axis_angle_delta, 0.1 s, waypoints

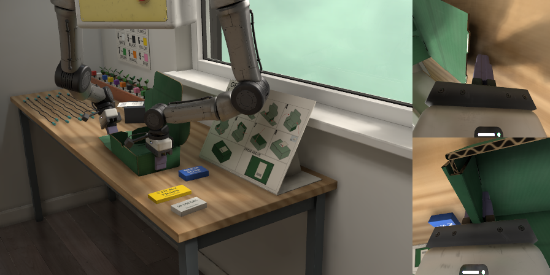R 118 21 805, 6 7 -100, 62 78 9, 9. L 373 337 799, -34 -42 -84, 53 66 -54, 0. Base. Camera -1323 -676 1421, 89 32 -31, 33 -94 -3

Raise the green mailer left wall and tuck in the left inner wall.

right position: 0.0 0.0 0.0; rotation: -0.82 0.57 0.08 0.4; gripper: 0.0
left position: -0.7 -0.8 -0.1; rotation: -0.85 0.53 0.00 2.0
base: -0.1 -0.1 0.0
